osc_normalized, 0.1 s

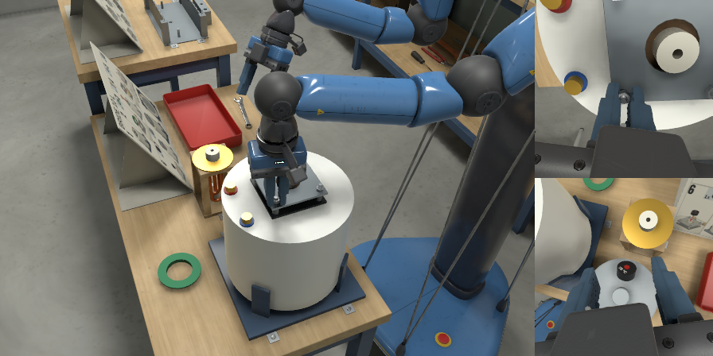R 464 -323 1013, 51 15 -85, 28 -96 0, 56. L 590 -26 1009, 0 0 -100, -93 38 0, 12. Base. Camera 955 527 1691, -38 -61 -69, -85 52 1

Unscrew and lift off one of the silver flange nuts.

[0.000, 0.000, 0.000, 0.000, 0.000, 0.000, -0.18, -0.002, -0.006, 0.001, 0.000, 0.001, 0.334, 1.00, 0.000, 0.000, 0.000]
